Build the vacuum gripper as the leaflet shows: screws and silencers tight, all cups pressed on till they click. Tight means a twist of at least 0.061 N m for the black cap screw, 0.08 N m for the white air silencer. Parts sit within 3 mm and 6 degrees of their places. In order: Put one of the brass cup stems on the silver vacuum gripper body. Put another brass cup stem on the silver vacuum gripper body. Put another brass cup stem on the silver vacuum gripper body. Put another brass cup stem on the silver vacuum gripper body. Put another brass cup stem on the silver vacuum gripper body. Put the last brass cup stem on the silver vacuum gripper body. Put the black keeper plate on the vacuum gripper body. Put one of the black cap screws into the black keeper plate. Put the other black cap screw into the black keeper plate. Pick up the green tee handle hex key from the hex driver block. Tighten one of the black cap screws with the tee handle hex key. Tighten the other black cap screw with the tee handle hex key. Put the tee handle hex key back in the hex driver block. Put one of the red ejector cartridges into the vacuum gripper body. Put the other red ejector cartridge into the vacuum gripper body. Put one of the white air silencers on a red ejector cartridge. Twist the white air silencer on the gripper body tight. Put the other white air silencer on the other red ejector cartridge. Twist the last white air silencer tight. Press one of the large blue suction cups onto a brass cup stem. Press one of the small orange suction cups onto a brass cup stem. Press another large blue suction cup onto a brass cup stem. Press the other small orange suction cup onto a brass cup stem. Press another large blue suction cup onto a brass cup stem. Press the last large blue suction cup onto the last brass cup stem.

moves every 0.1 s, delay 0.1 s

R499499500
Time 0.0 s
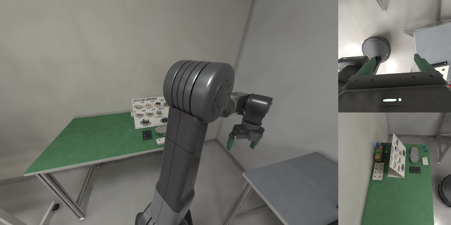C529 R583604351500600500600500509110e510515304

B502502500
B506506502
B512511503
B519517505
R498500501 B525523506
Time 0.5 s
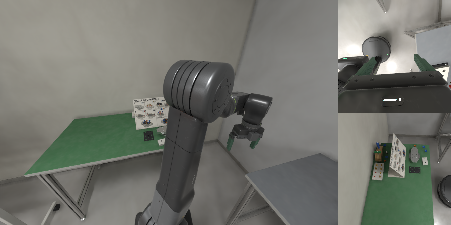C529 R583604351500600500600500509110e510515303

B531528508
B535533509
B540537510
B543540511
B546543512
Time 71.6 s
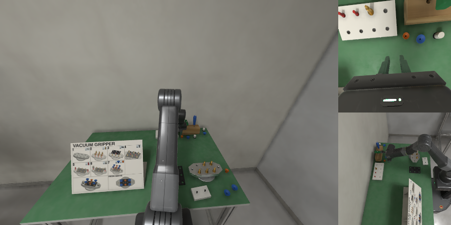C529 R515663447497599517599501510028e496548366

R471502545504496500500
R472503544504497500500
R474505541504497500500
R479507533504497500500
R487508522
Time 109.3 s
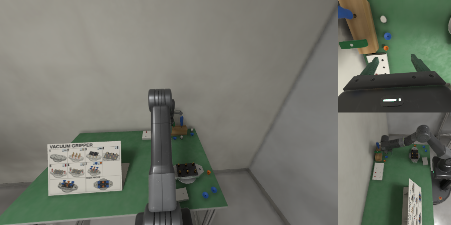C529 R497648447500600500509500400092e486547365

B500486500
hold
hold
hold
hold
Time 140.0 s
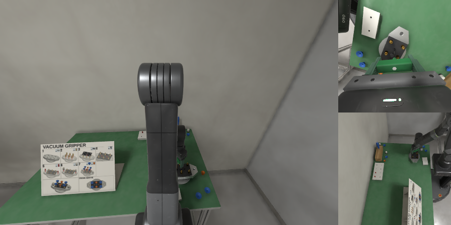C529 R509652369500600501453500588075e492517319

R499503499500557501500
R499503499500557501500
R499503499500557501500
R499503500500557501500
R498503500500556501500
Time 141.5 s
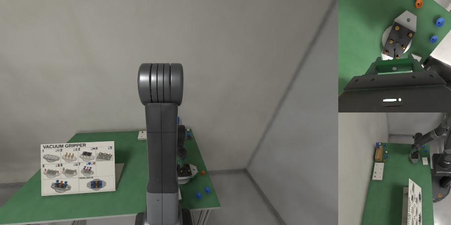C529 R509652369500600500549500413075e492517320

R499503500500556500500
R499503500500556500500
R499503499501557501500
R500503499501557501500
R499503500500557501500
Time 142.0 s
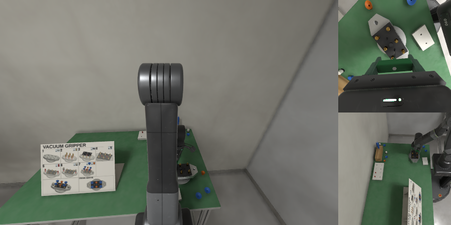C529 R509653369500600500449500414075e492517319

R499504500500557501500
R499504500500552500500
R499503499500533500500
R499503499500513501500
hold
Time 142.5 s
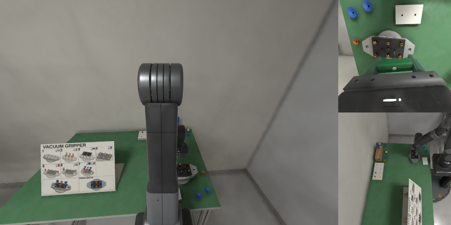C529 R509653369501600500403500477075e492517319

hold
R499501500
R499498500500497500500
R499498500500479500500
R499498499500459501500
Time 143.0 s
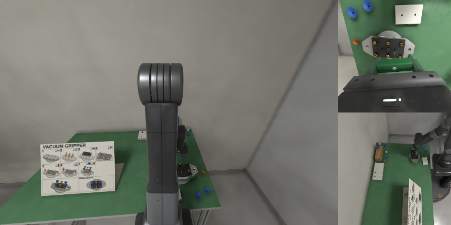C529 R509652369501600500404500472075e492517319

R499498499500449501500
R499498499500447501500
R499499499500447501500
R499499499500447501500
R499500499500447500500
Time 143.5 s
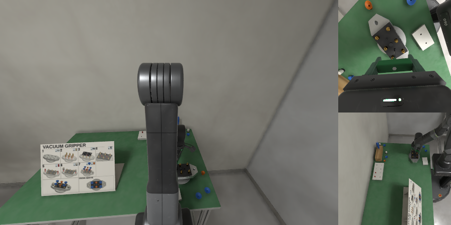C529 R509652369500600500467500406075e492517319

R499500499500447500500
R499500500500447501500
R500499499500447501500
R499499499500448501500
R499500499500448500500
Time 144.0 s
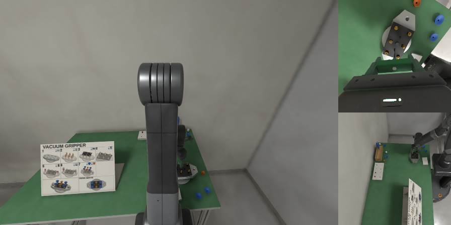C529 R509652368500600500562500421075e492517319

R499500500500447500500
R499500499500447501500
R499499499500447501500
R499499499500447500500
R499500499500447500500
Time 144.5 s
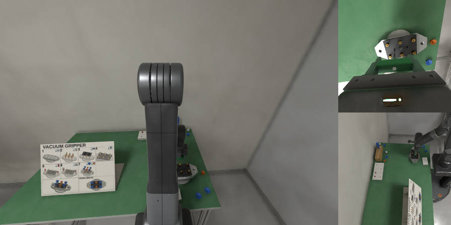C529 R509652368500600500600500508075e492517319

R499500499500447501500
R499500499500447501500
R499499499500447501500
R499499499500447501500
R499499499500447501500
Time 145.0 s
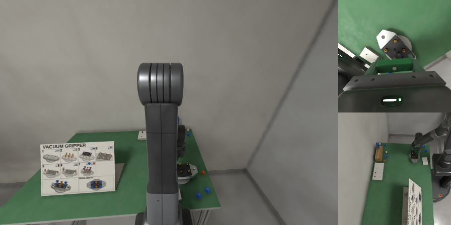C529 R509652368500600500547500588075e492517318

R499500499500447500500
R499500500500447500500
R499500500500447501500
R500499499500448501500
R499499499500448500500
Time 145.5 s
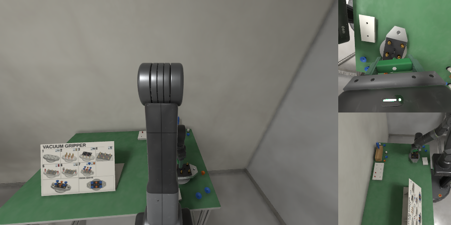C529 R509652369500600500451500587075e492517319

R499500499500451500500
R499504499500469501500
R500508499500492501500
R499507499500520501500
R499507499500543500500
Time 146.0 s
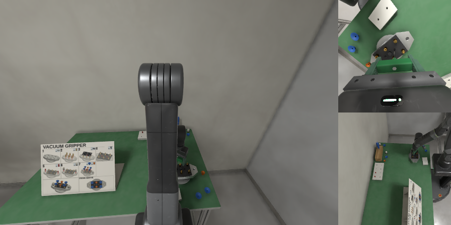C529 R509653369500600500414500552075e492517320

R499507500499552501500
R499508500499554501500
R499509499500554501500
R499509499500554500500
R499510499500555501500
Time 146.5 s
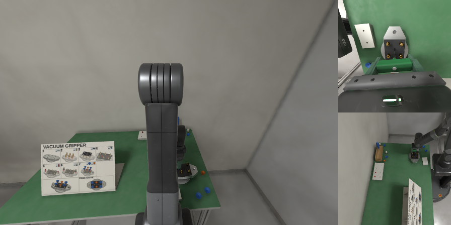C529 R509653369500600501492499600075e492517320

R499511500499555501500
R499511500499554501500
R499512500500554501500
R499513499500554501500
R499513500500554501500
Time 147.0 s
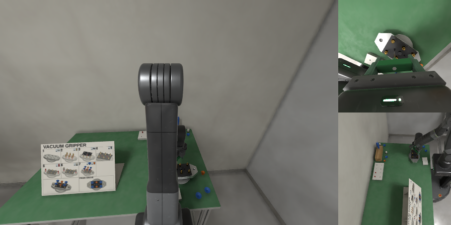C529 R509653369500600501580499561075e492518320

R499514500499555501500
R499514500499555501500
R499514500500555501500
R499514500500555501500
R499514500500555501500
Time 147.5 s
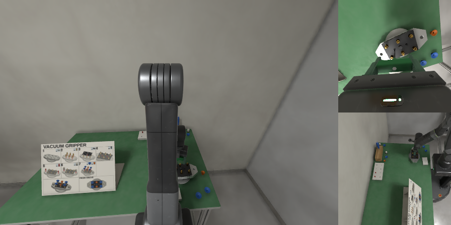C529 R509653369500600501594500466075e492518320

R499514500499555501500
R499514500499555501500
R499514500499555501500
R499514500500555501500
R499514500500555501500
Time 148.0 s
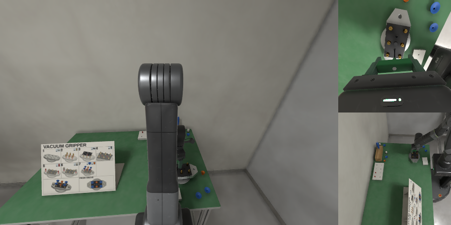C529 R509653369501600500523500403075e492518321

R499514500500555501500
R499514500500555501500
R499514500500555501500
R500514500500555502500
R500514500500555502500
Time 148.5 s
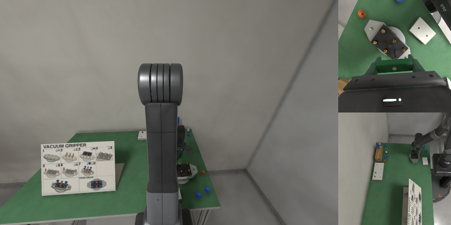C529 R509653369501600500431501428075e492518321

R499514499500551501500
R499514499500533500500
hold
R499514500499504501500
hold
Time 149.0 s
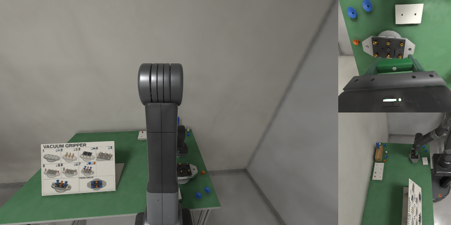C529 R509653369501600501403501477075e492518320

hold
R499507499
R499500499500500501500
R499492499500496501500
R499485499500489501500
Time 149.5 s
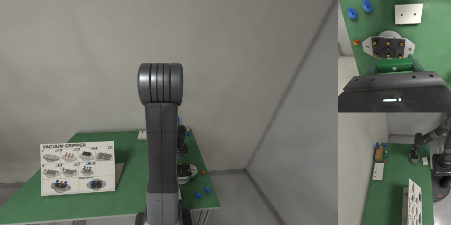C529 R509652369501600500403501477075e492517319

R500486499500475501500
R501492499500463500500
R501495500500456500500
R501495500500452500500
R502495500500450500500
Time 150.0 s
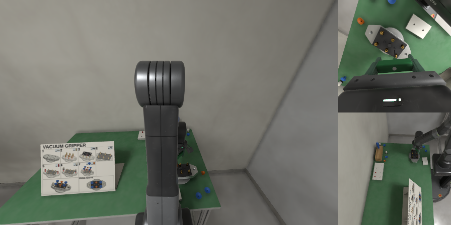C529 R509647369500600500433500425075e492516314

R503496500500450500500
R504497500500450500500
R504497500500450500500
R504498500500450500500
R504498499500450500500
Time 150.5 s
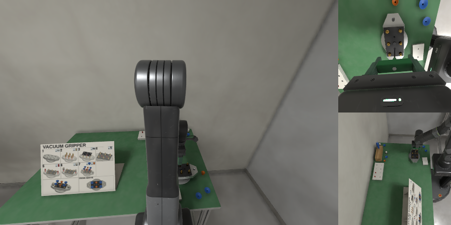C529 R511645369500600500521500402075e493515312

R505499499500450500500
R505499500500449500500
R505500500500449500500
R505500500500450500500
R505500500501450500500
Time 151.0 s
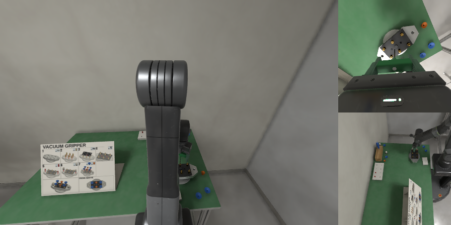C529 R514645369500600500592500461075e493516312

R504500500501450500500
R504500499500450500500
R505500500500450499500
R505500500500450499500
R505500500500450500500
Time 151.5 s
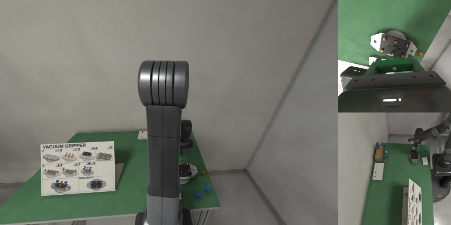C529 R516645369500600500586500551075e494516313

R505501500500450500500
R505501500501449500500
R504501500501449500500
R504501499500450500500
R504502500500450500500
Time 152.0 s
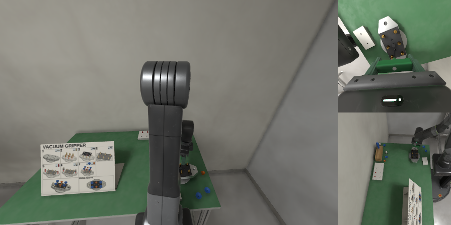C529 R519645370500600500508500600075e495516314

R504502500500450500500
R504503500500450500500
R503503499501452500500
R503503499501457500500
R502503499500464500500
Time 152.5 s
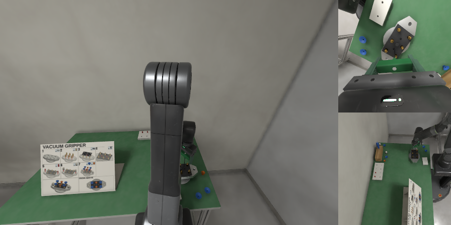C529 R521647370499600500426499567075e496517316

R501504500500474500500
R501505500500483500500
R501503499500492500500
hold
hold
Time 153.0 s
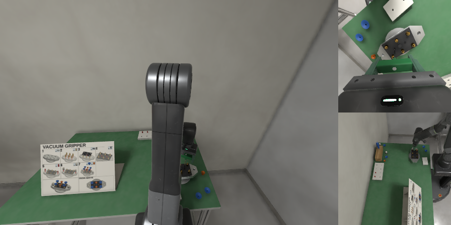C529 R522649370499600500407499537075e497517319

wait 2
R499503500500499499500
R499507500
R500509500
R500508500
R500506499
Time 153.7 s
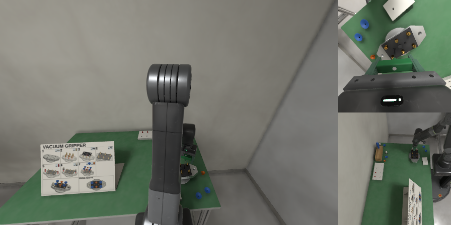C529 R522651370500600500407500536075e497518321

hold
hold
R500502499
R500497499
hold
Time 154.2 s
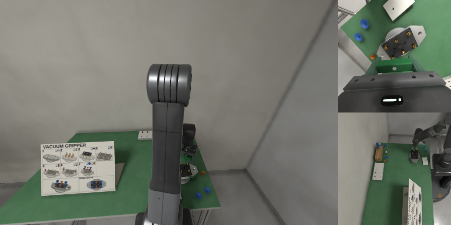C529 R522651370500600500407500536075e497518321

R501497499
R501499500
R500501500
R499505500
R499507499
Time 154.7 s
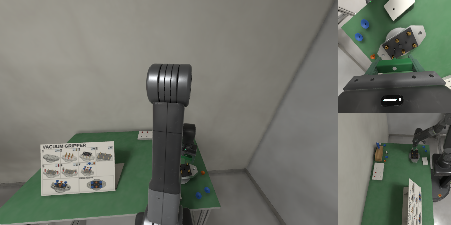C529 R522651370500600500407500537075e497518320

R500505499
hold
hold
R499504499500523500500
R499504499500547500500
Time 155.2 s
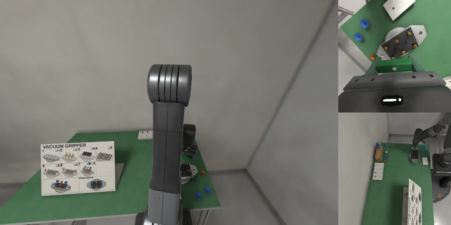C529 R522652370500600500408500540075e498518322

R499504499500555500500
R499504499500556501500
R499504499500556501500
R499504499500556500500
R499504500500556500500
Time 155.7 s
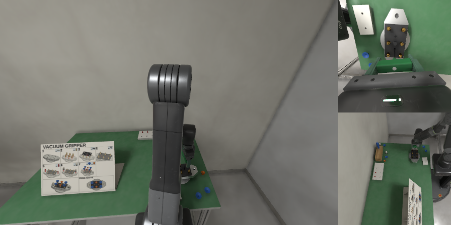C529 R522652370500600500487500599075e497518322

R499504500500556501500
R499504500501556501500
R499504500501557500500
R499504500500556500500
R499504500500556501500
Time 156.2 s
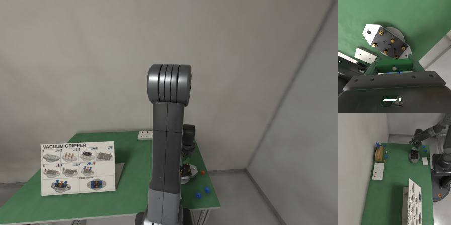C529 R522652370501600500579500561075e497518322

R499504500501556501500
R499504500501556500500
R499504500500556500500
R500504500500556501500
R500504500501557501500
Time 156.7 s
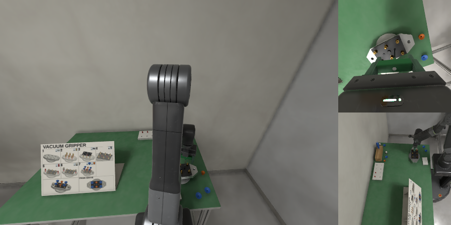C529 R522652370500600500593499463075e497518322

R499504500501557500500
R499504500500556500500
R500504500500556500500
R500504500500556501500
R500504500501556500500
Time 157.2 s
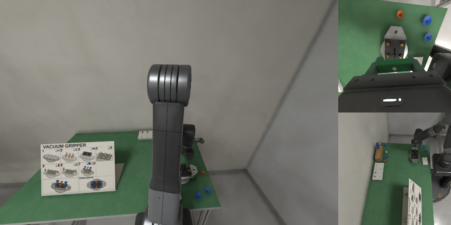C529 R522652370500600500514500401075e497518322

R500504500500556500500
R500504500500556500500
R500504499501556500500
R500504499501556500500
R500504499500557500500
